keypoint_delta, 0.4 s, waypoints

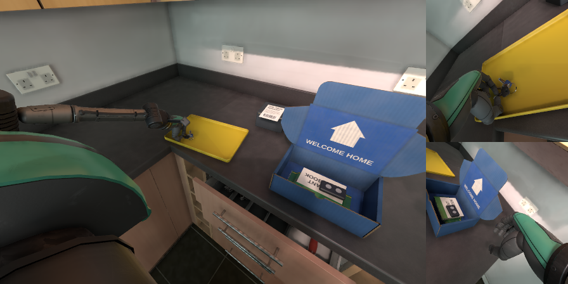R 477 281 143, 0 97 26, 4 -26 97, 30, tips 15 25 124, 21 69 125, 4 70 126, -13 70 121, -28 72 110. L -154 458 581, 4 99 11, -27 11 -96, 0, tips 17 -35 106, 19 -54 108, 7 -44 67, -9 -40 59, -21 -40 53. Base. Head 38 37. Camera 458, -3 65 76, 100 4 0

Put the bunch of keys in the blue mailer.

R500500501t500500500i500500499m500500500r500500500 L501501504t501495498i501505498m500499496r499499498l500499498 B500500500
